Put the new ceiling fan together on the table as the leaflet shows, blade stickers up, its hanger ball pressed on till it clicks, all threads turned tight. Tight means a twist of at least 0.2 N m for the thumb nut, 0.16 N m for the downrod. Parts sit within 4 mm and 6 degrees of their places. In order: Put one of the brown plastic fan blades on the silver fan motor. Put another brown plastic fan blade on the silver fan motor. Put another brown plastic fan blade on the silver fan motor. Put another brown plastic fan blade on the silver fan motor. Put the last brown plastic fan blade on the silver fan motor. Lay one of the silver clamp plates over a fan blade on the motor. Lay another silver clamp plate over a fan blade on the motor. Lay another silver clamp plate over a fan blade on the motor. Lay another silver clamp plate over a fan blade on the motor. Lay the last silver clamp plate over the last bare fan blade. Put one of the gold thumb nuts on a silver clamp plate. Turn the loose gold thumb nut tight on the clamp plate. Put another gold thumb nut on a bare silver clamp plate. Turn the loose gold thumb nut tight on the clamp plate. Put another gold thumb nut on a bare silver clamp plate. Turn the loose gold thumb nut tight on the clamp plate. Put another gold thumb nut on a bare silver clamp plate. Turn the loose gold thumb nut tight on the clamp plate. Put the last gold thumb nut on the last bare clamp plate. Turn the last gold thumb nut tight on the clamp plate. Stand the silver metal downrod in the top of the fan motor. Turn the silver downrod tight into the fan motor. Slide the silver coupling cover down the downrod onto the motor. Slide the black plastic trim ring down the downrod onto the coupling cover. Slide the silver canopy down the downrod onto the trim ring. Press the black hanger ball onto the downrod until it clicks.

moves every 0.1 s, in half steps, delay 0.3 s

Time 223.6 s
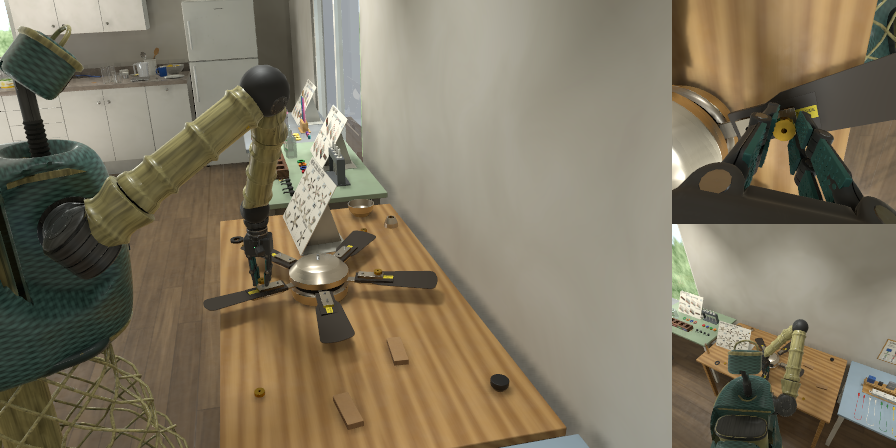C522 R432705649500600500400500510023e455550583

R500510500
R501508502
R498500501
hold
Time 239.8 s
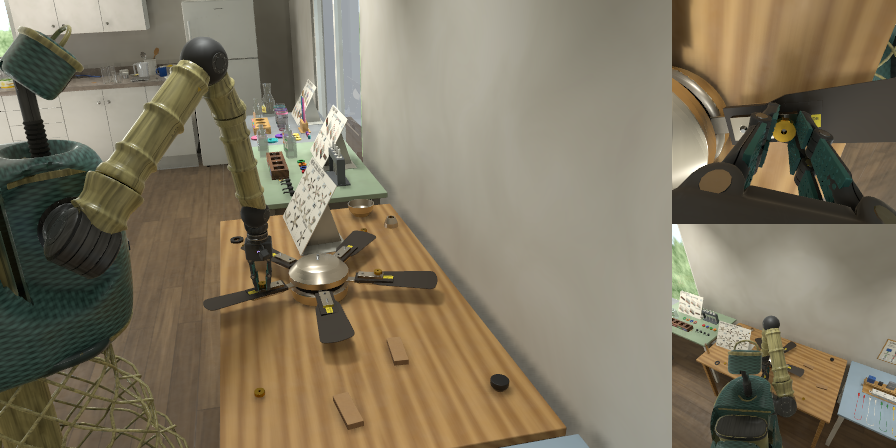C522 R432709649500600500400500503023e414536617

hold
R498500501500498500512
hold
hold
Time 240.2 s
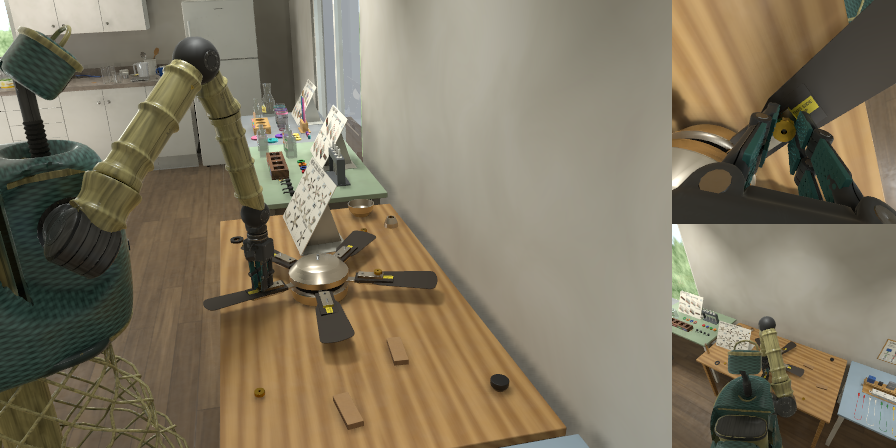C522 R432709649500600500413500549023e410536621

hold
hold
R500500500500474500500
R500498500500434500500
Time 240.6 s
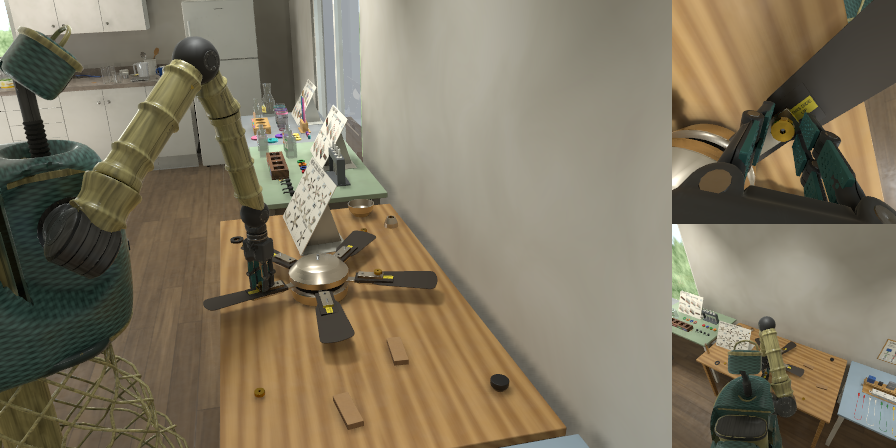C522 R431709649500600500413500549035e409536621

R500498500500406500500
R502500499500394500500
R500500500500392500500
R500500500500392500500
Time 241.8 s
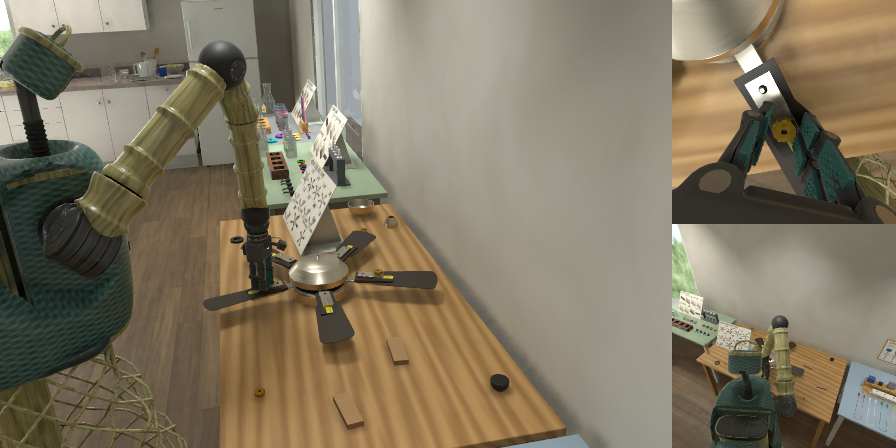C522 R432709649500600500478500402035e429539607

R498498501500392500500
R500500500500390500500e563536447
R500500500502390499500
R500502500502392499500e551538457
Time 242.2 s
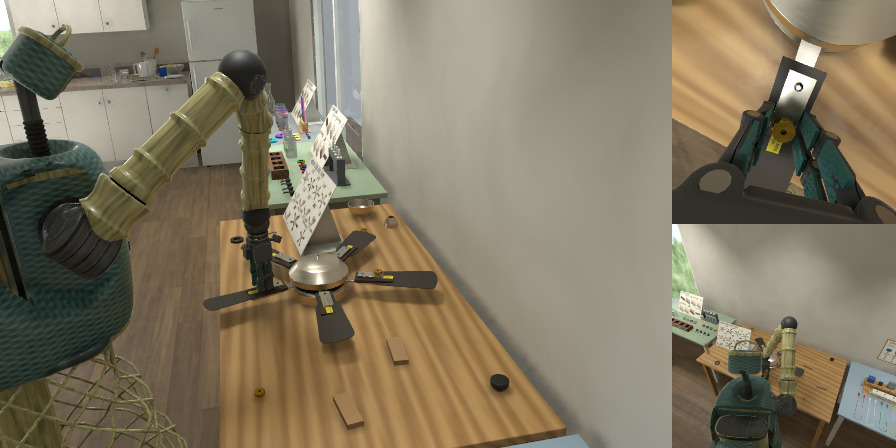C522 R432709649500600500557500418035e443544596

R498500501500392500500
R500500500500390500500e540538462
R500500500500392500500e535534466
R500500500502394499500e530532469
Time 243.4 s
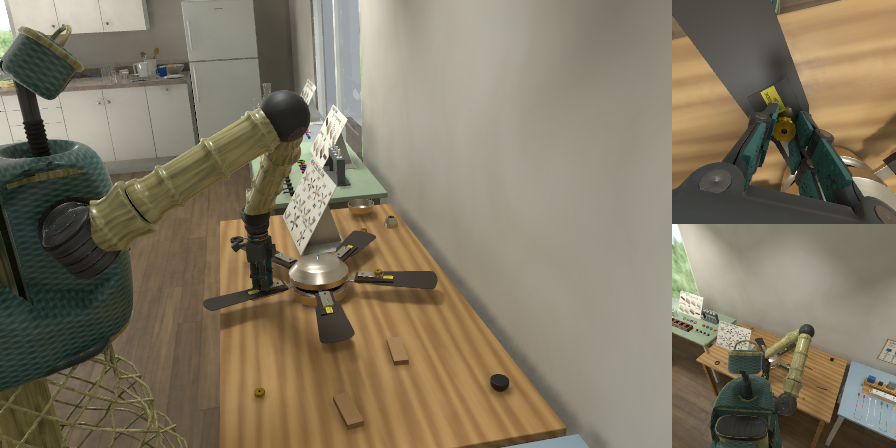C522 R432709649500600500528500596024e466564574

R498498501500588500500
R498498501500604500500e479474521
R499498503500606500500
R499498503500608500500e471470528
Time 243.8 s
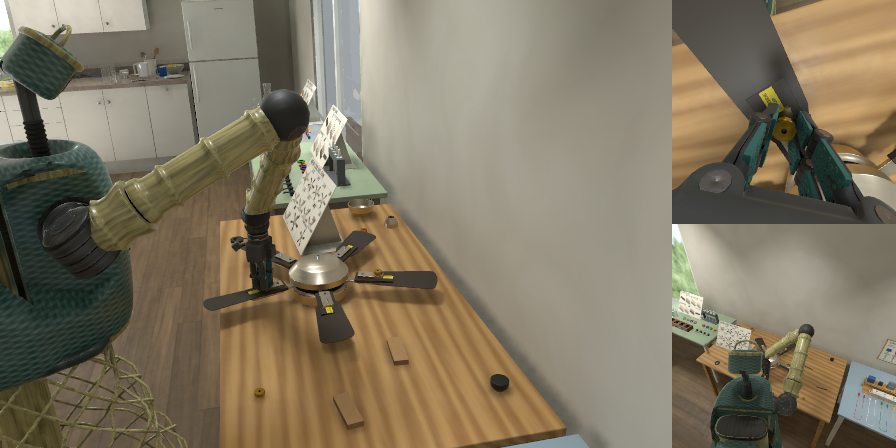C522 R432709649500600500542500591023e465563575

R499498503500608500500
R499498503500608500500e464468532
R499498503501610502500
R499498503501610502500
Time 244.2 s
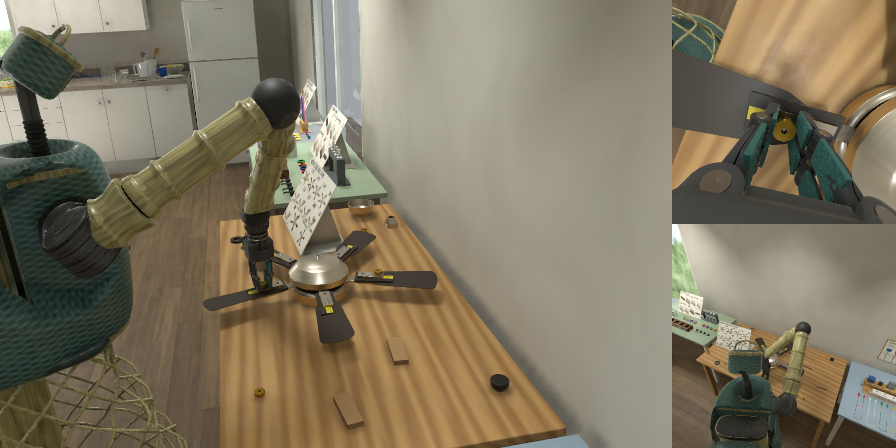C522 R432709649500600500594500533023e460557581

R501500502500610500500e449464545
R501500502500610500500
R501500502498610501500
R501500502498608501500
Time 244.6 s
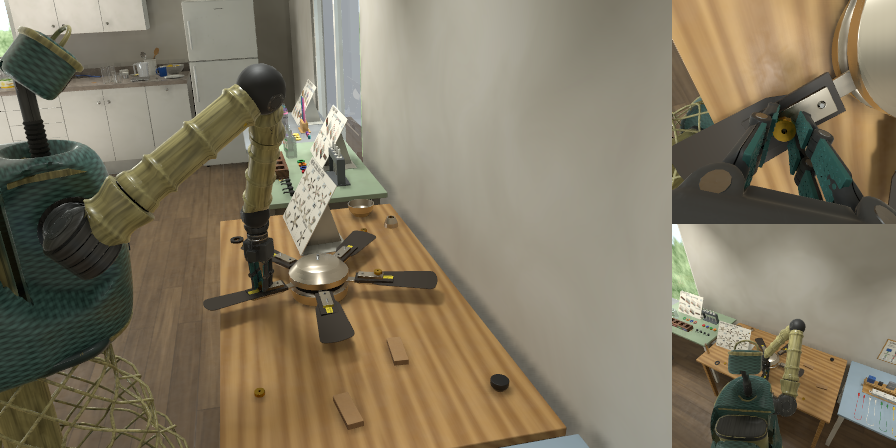C522 R431709649500600500589500454023e451549589

R501500502500608500500e438474549
R501500502500610500500
R501500502500610500500
R500500500500610500500
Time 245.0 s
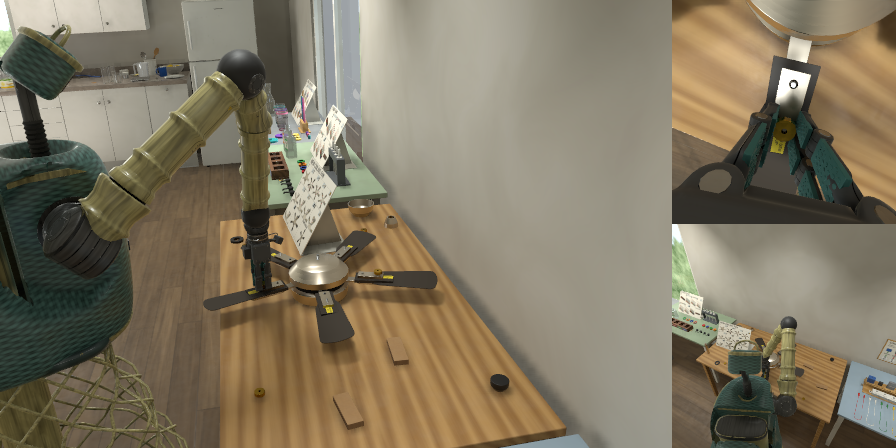C522 R431709649499600500527500404023e439542599

R500500500498610501500e451490538
R500500500498610501500
R500500500498610501500e458494532
R500500500498608501500
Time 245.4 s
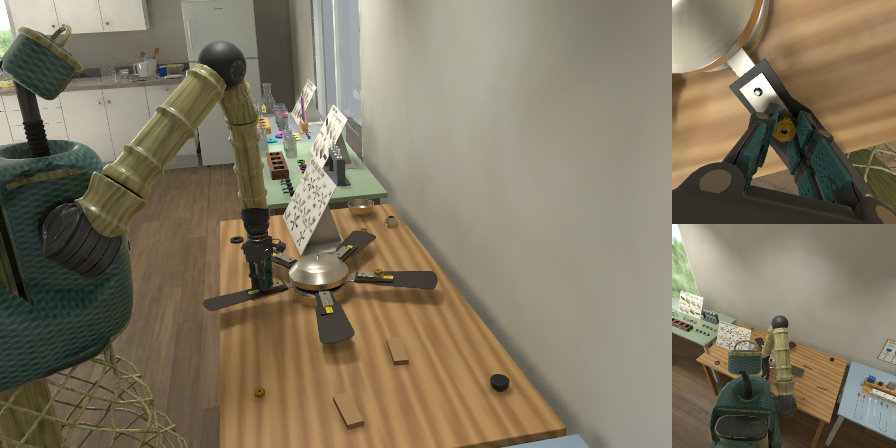C522 R431709649499600501448500415023e426538609

R500500500498610501500
R500500500498608501500e466500525
R498500501498600501500
R498500501499562503500
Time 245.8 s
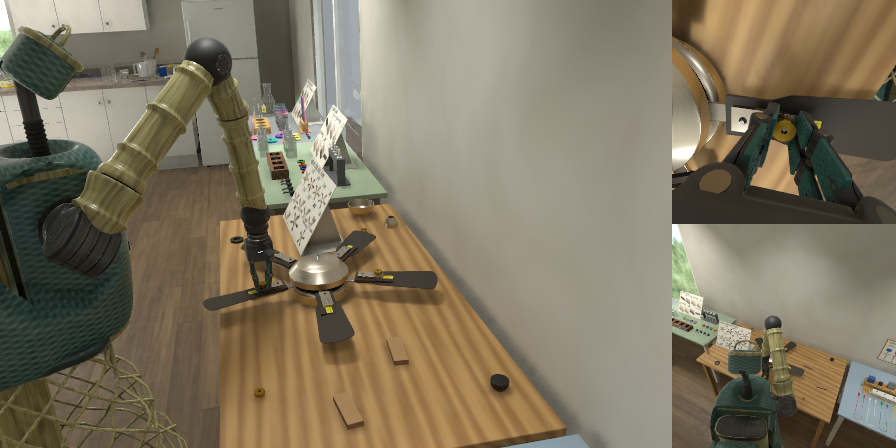C522 R432709649500600501402500481023e417537616

R498500501499522503500
hold
hold
R498500501500498500512
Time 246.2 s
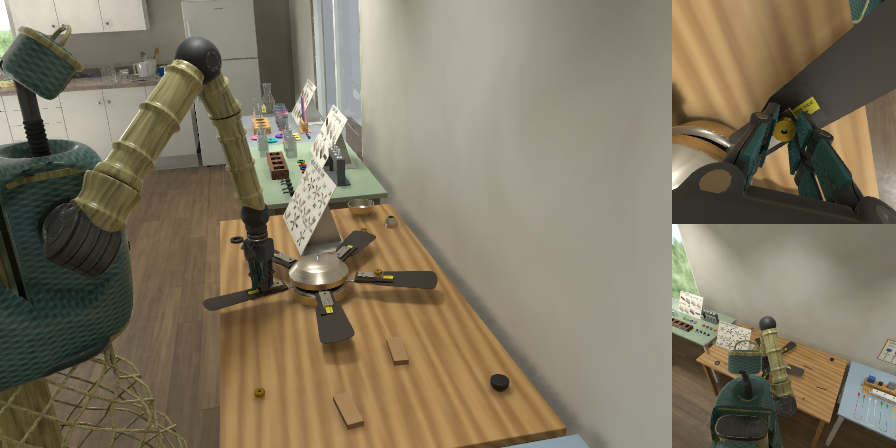C522 R432709649500600500412500547023e410536620

hold
hold
hold
R501500497500474500500
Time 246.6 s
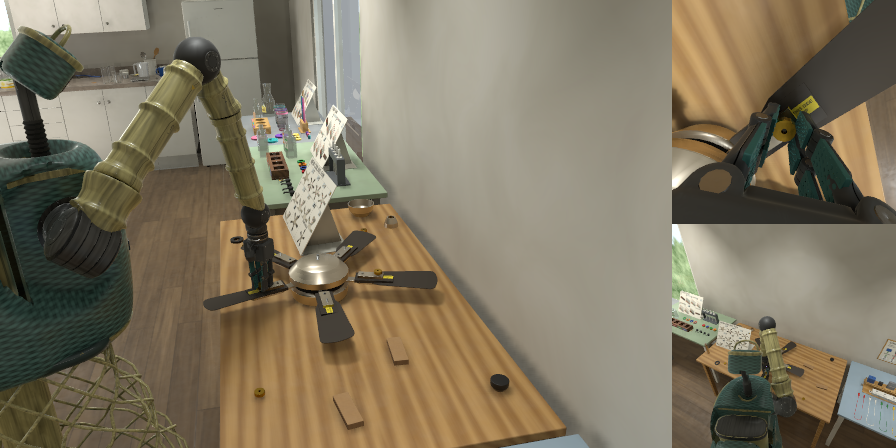C522 R432709649500600500413500549024e410536621

R499500498500428500500
R500500500500396500500
R500500500500386500500e545502469
R500500500500384500500
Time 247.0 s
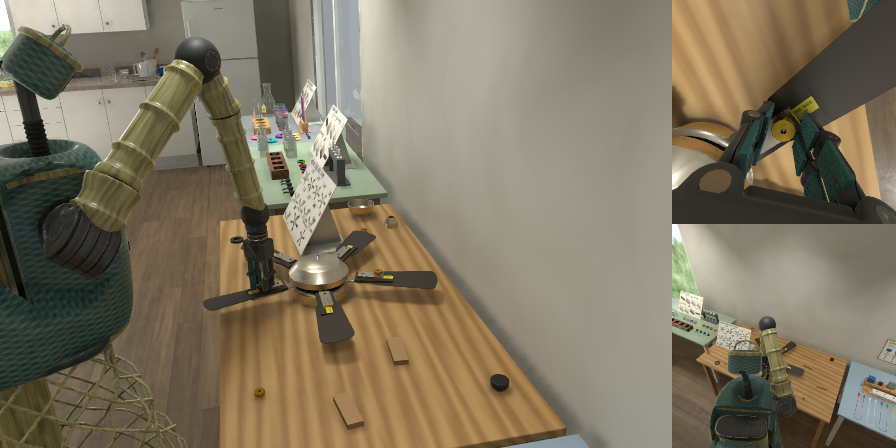C522 R432709649500600500409500542035e410536620

R500500500500386500500
R500500500500386500500
R500500500500386500500e553510460
R500500500500386500500
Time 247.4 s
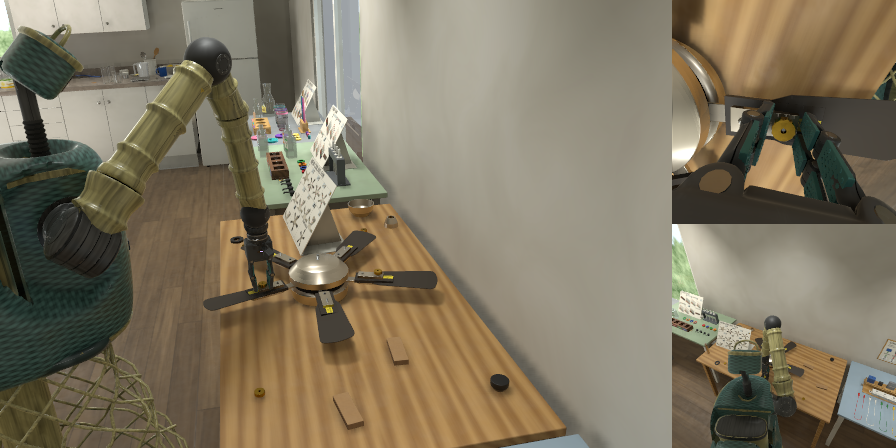C522 R431709649500600500407500462035e419537615

R500500500500386500500e563518453
R500500500500386500500
R500500500500386500500e569528445
R500500500500384500500
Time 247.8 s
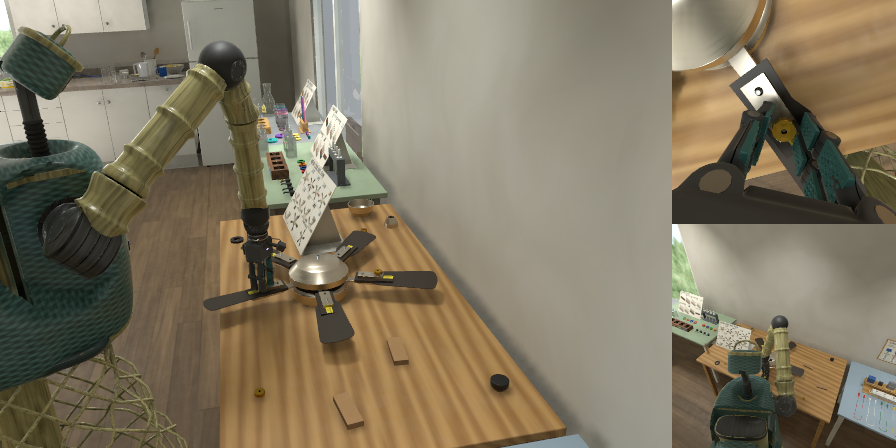C522 R431709649500600500469500405035e429539607

R500500500502386499500e566536444
R500500500502388499500
R500500500500390500500e556538451
R500500500500390500500
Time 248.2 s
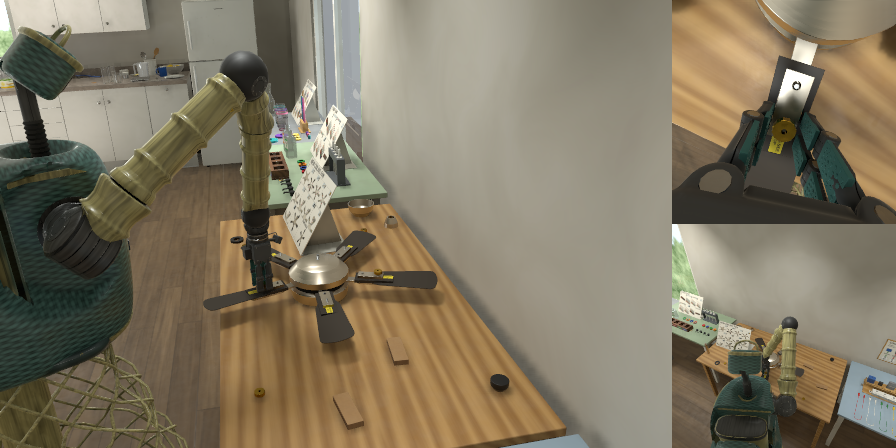C522 R432709649500600500553500415035e443545595

R498500501500390500500e544538461
R498500501500390500500
R500502500500394500500e534534468
R500500500502396499500
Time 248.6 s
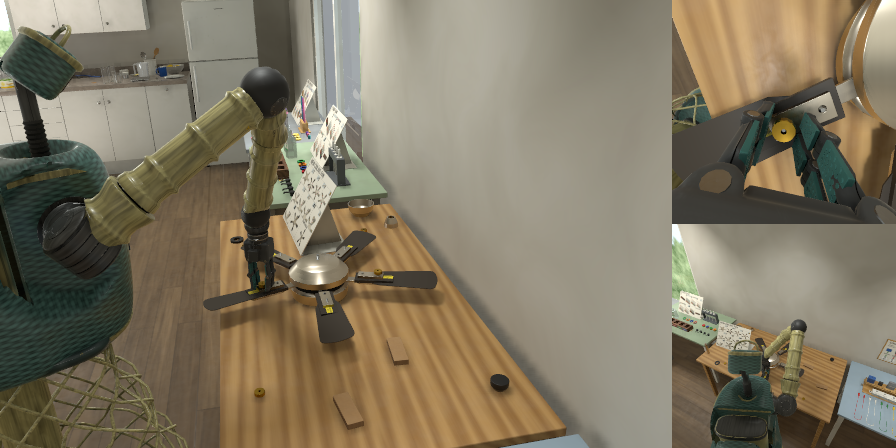C522 R432709649499600500598501482035e456553585

R498500501502394499500e525528473
R500500500500400500479
R500500500500436500500e513518488
R500500500500476500500
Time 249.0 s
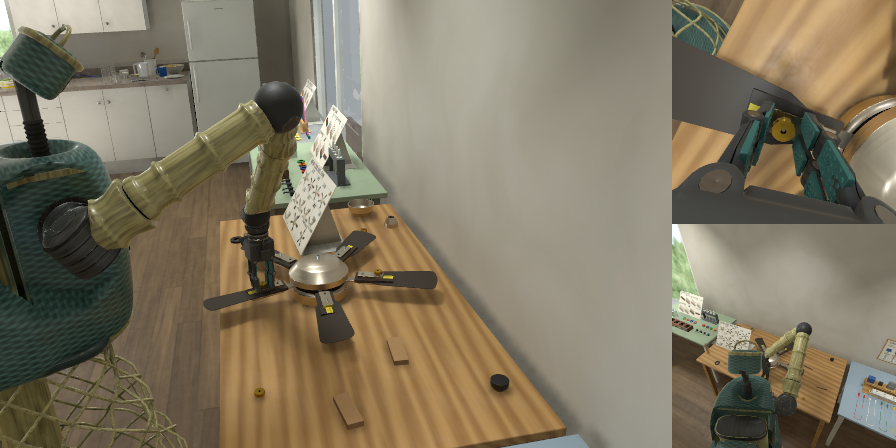C522 R432709649499600500581501559035e463560578

hold
R498500501500506500500
R498500501500540500500e492490509
R498500501500580500500e483480518
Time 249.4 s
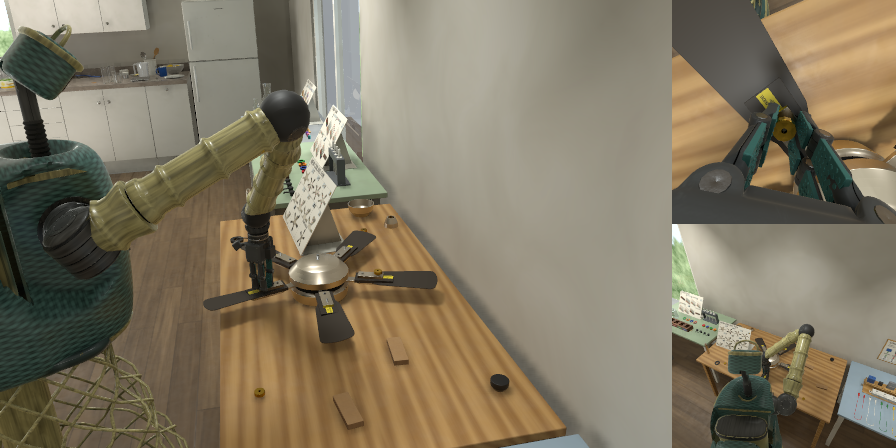C522 R432709649499600500543501590023e466563574

R498500501500600500500e478476522
R499500503500604500500
R499500503500606500500e472472530
R499500503500610500500
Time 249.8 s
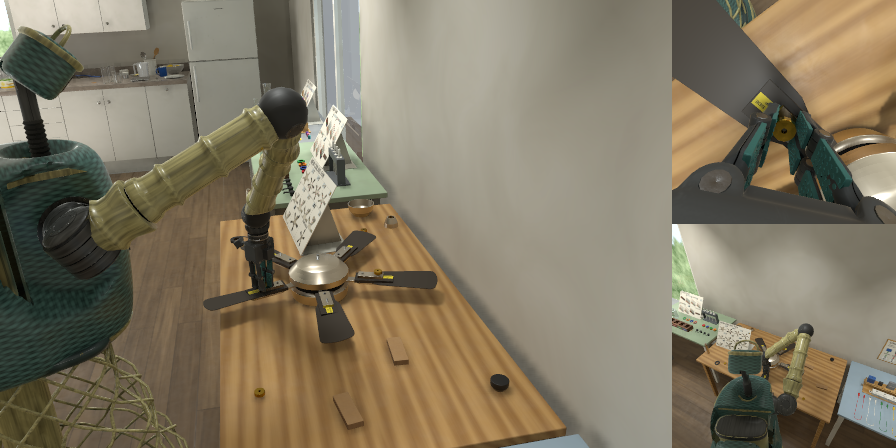C522 R432709649499600500568501573023e464561576

R499500503498610501500e465468534
R501500502498610501500
R501500502500612500500e454464542
R501500502500614500500
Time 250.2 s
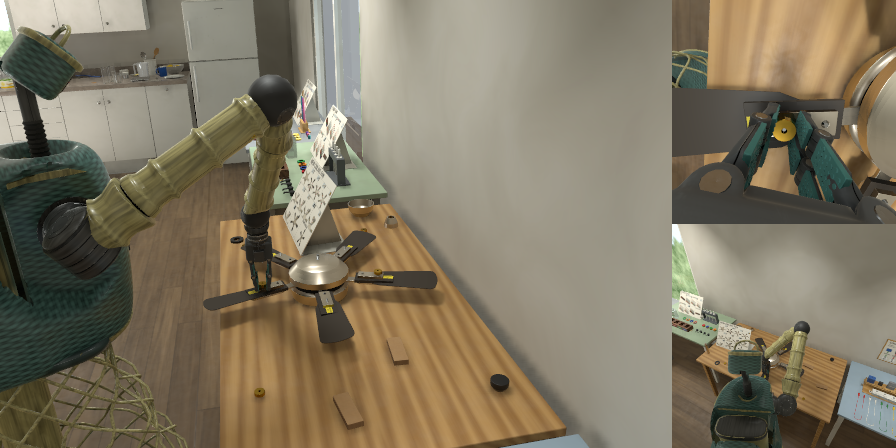C522 R431709649500600500600500502023e458555583

R501500502500616500500
R501500502500614500500
R501500502498614501500e438472551
R500500500498616501500
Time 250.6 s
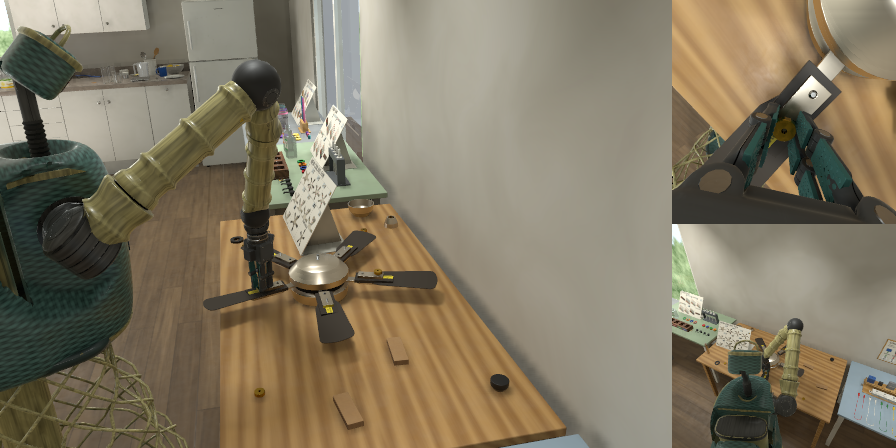C522 R431709649500600500568500427023e448547592

R500500500500616500500e435480552
R500502500498616501500
R500502500498604501500
R500502500498574501500e466494525
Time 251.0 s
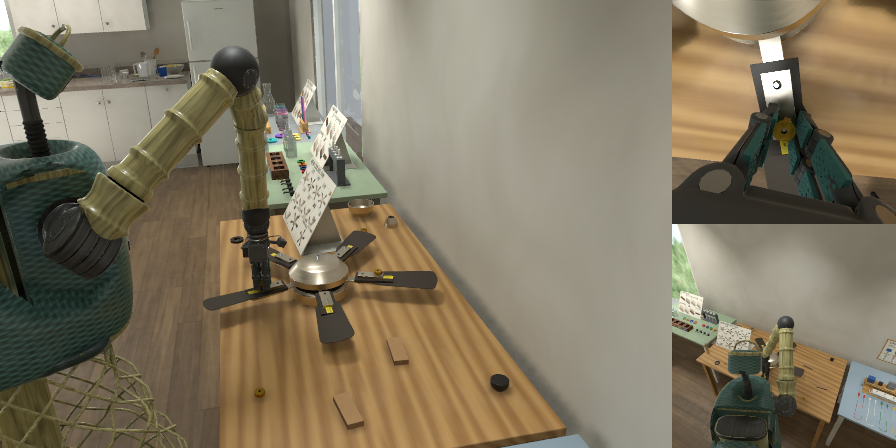C522 R431709649499600500490500401023e434540603

R500502500498550501500
R500502500500540500500
R500502500500538500500e489500512
R500502500498538501500
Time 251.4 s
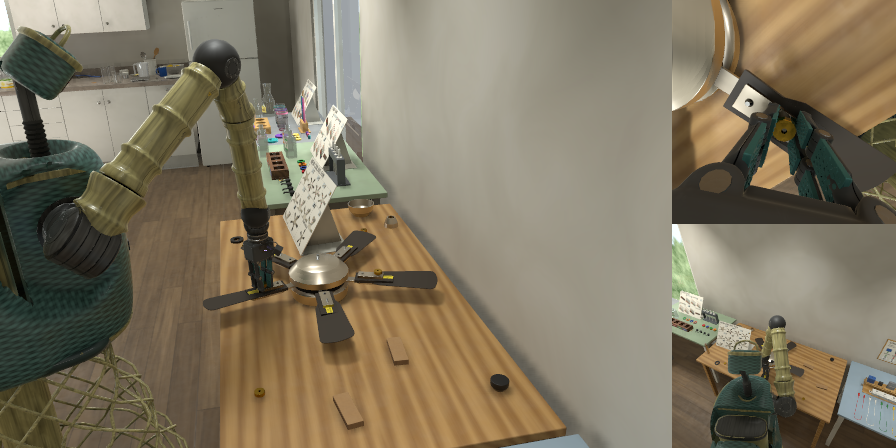C522 R431709649499600500426500433023e424538611

R500502500498550501500
R500502500498580501500
R500500500500498500500
hold
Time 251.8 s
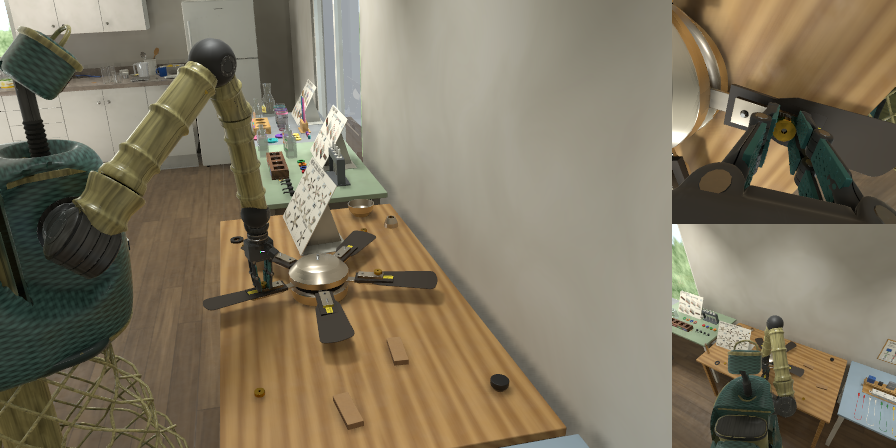C522 R432709649500600500410500457023e421537613

hold
hold
hold
R500500500500522500500e497500503
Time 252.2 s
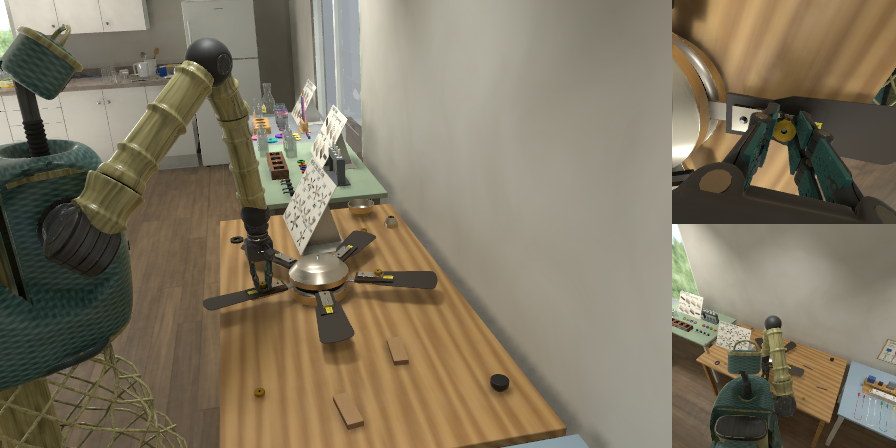C522 R432709649500600500405500468023e418537615

R500500500500548500500
R500500500500556500500
R498500501500552500500
R498500501500544500500
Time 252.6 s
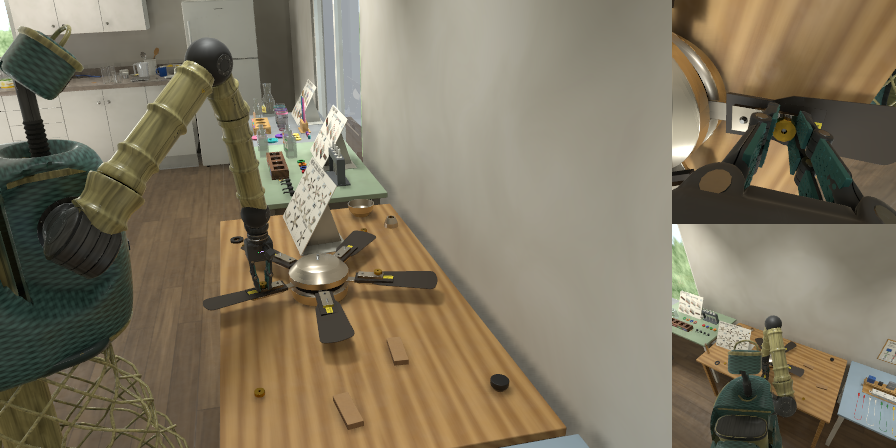C522 R432709649500600500404500473023e418537615

R498500501500534500500e478500515
R500500500500526500500
R500500500500520500500
R500500500500516500500e487500511
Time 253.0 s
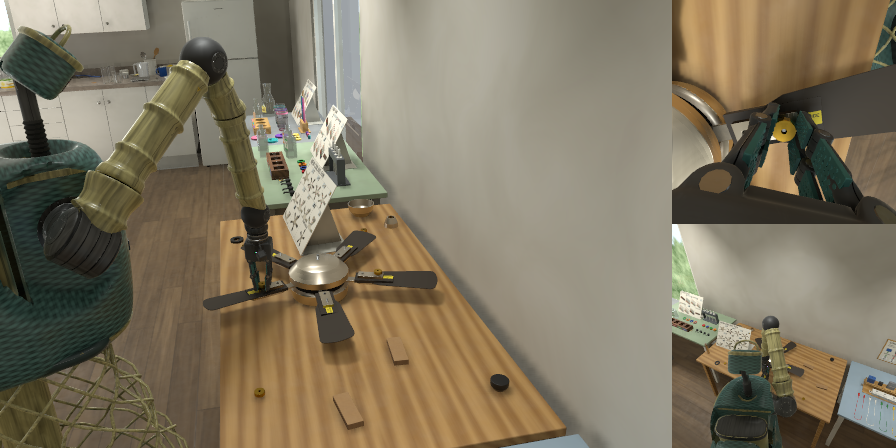C522 R432709649500600500400500509023e414536618

R500500500500512500500
hold
hold
R498500501500504500514
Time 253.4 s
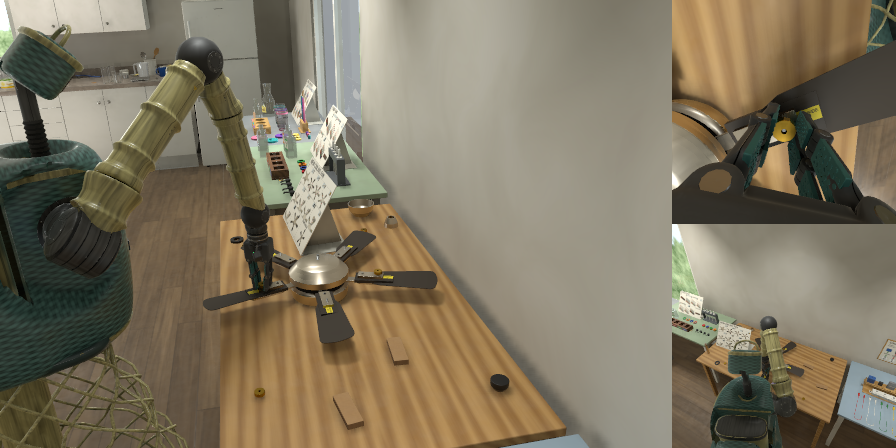C522 R432709649500600501403500523023e411536620

hold
hold
hold
hold
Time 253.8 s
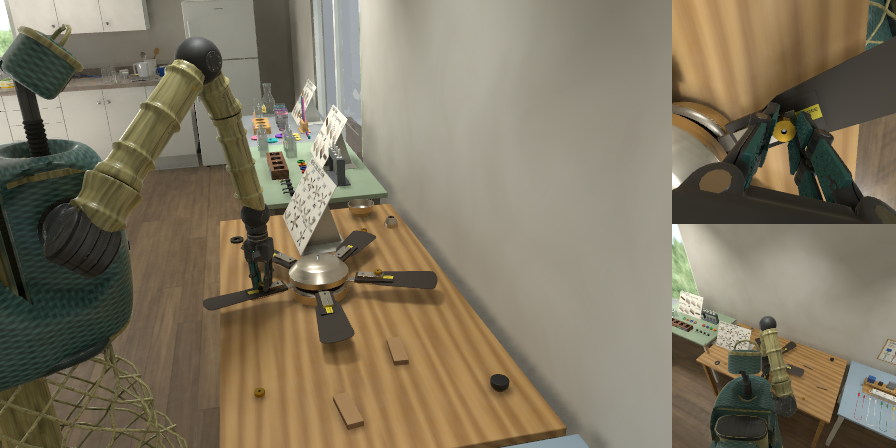C522 R432709649500600501403500525025e411536620

hold
hold
R500488500
R500476500
R500458500
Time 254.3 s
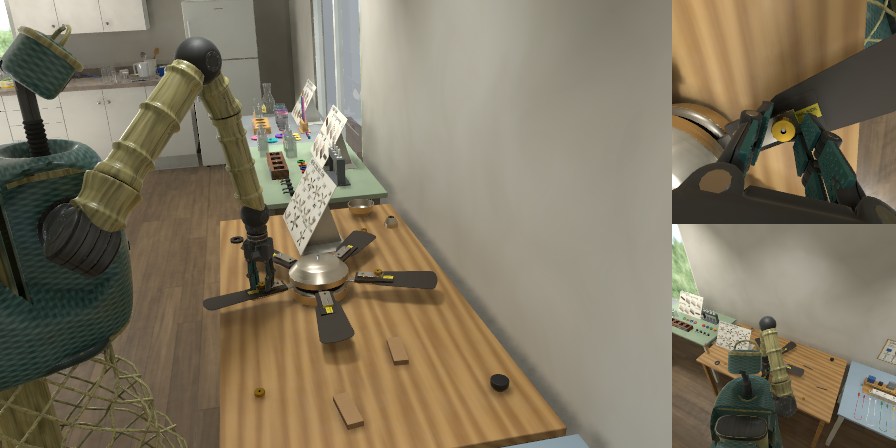C522 R431709649500600501403500526037e410536620

R500446500
R501452502e484466469
R500468500e491478478
R500486500e497490490
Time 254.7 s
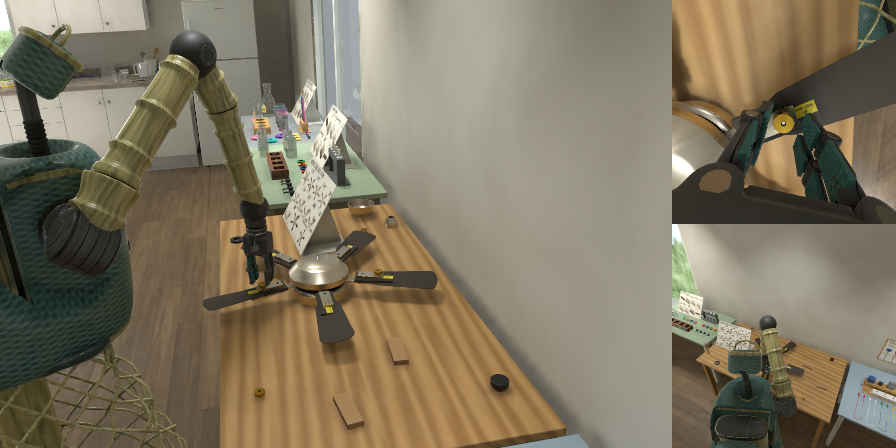C522 R432702649500600501403500526037e408533618

Re499496498
hold
hold
hold
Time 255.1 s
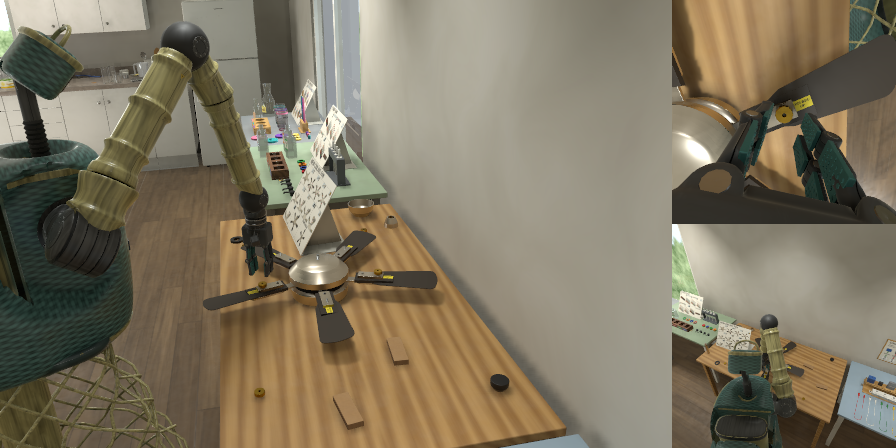C522 R432696649500600501403500526037e405527613

Re510500493
Re520500485
Re524500484
Re522500485
hold
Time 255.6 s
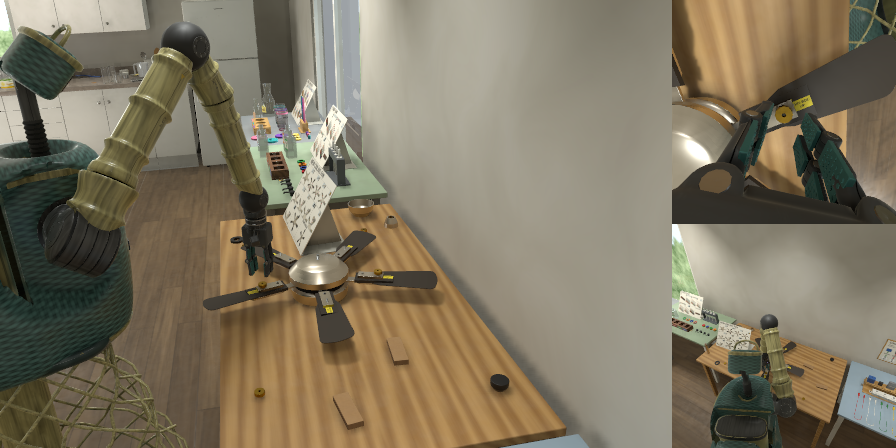C522 R431697650500600501403500526037e406527613

hold
hold
B497500506
B491500519
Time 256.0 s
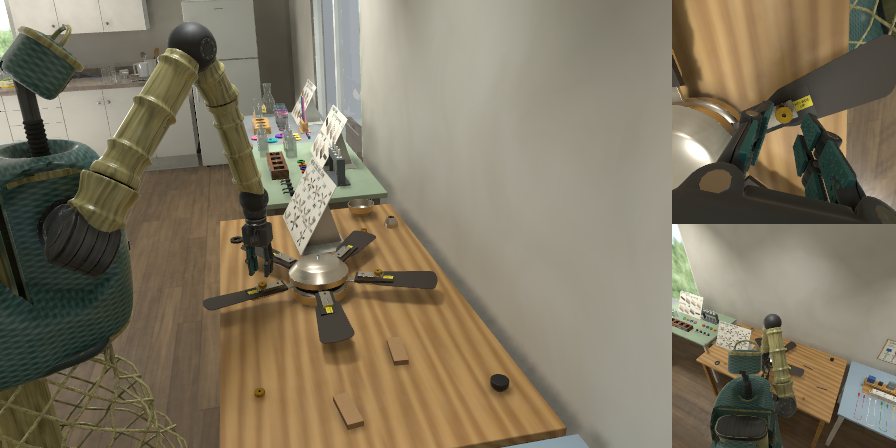C522 R432697649500600501403500526037e410527610

R498498501 B483499536
R494496502 B476499551
R494498502 B471498560
B468498566
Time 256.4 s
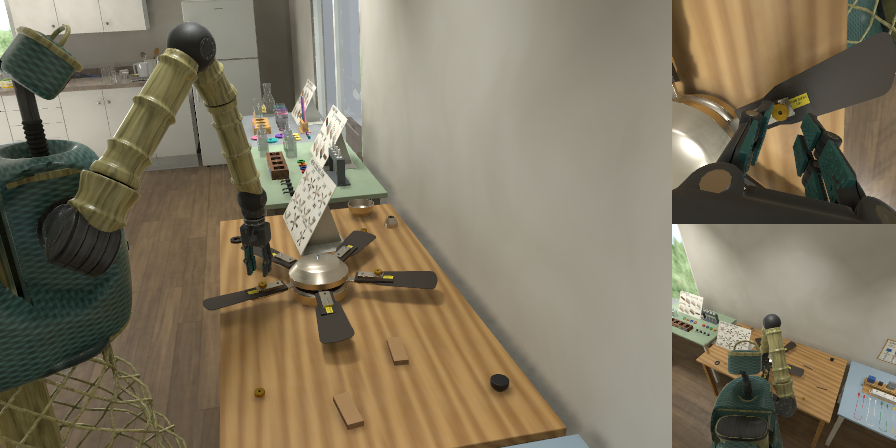C522 R429697651500600501403499524037e408527611

R500500500 B467498566
B470498561
B474499553
B480499538
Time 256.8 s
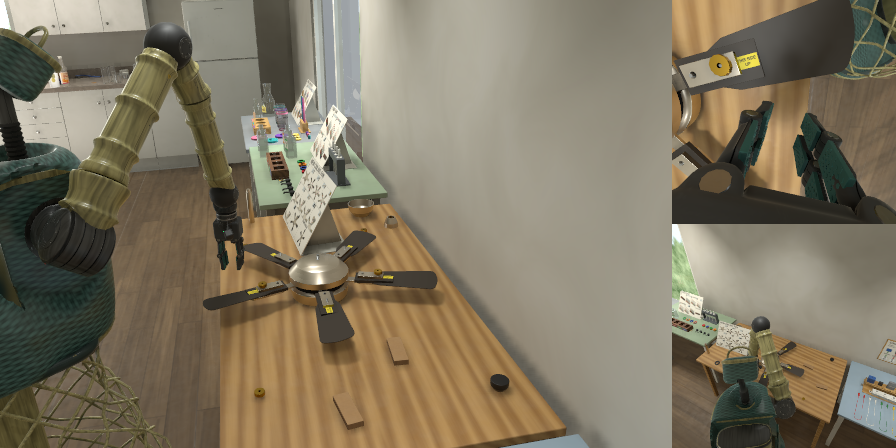C522 R404697664500600500400500507037e391527620

B488500523
hold
R504502501
hold
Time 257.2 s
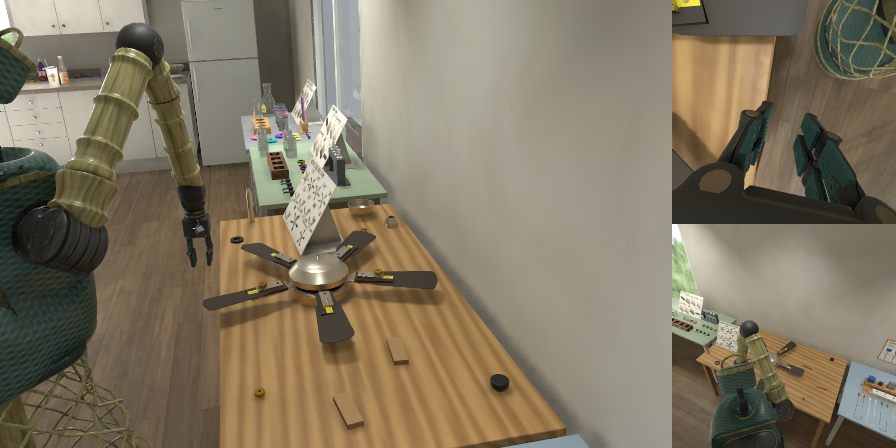C522 R379696670500600500400500491037e373527626

hold
hold
hold
hold
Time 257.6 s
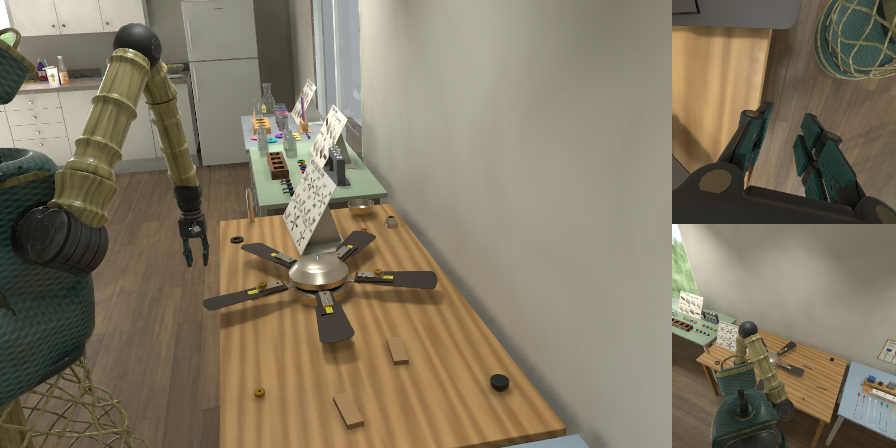C522 R378697671500600500401500489037e372527626

R503500510500490500500e497504505
R506502525500478500509e499510511
R509506549500458500500e517520515
R513508569500440500500e541530516
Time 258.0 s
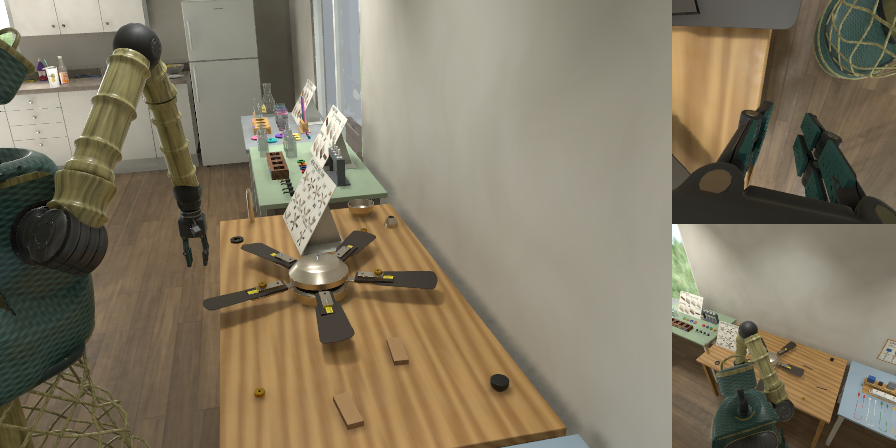C522 R378697671500600500401500489037e372527626

R519508586500424500500e559540519
R522510596500416500500e569550520
R523510600502414499500e576558520
R523510600502412499500e577564520
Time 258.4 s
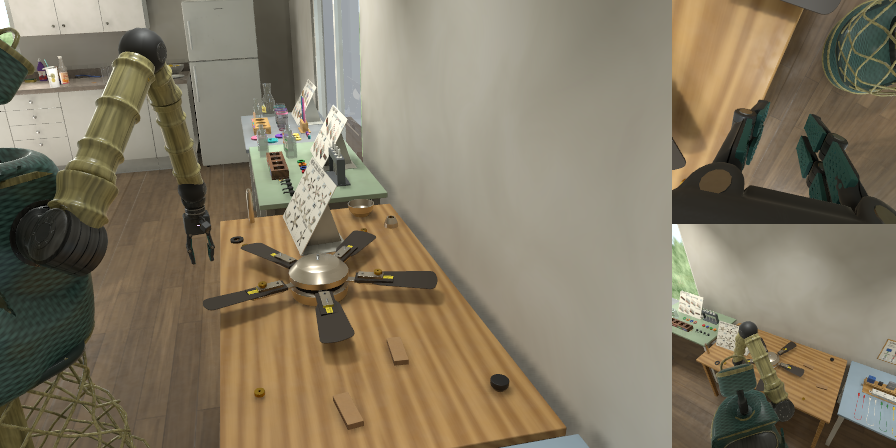C522 R380698681499600500408500460046e376531629

R523510600502412499500e576570520
R523510600502412499500e572578521
R521510600502412499500e564582522
R521510600502412499500e556588524
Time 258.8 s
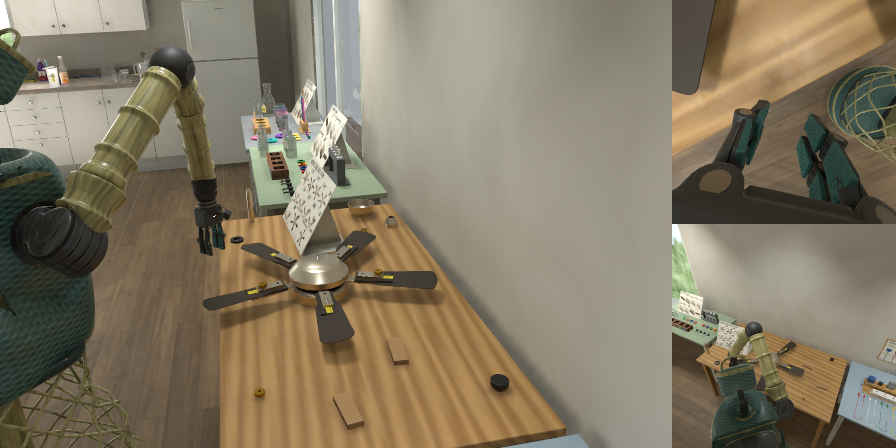C522 R384700702499600499451499413046e392544633

R521512600502412499500e546592525
R521514600502412499500e534596529
R521518600502414499500e523602533
R521526600504412499500e511608536
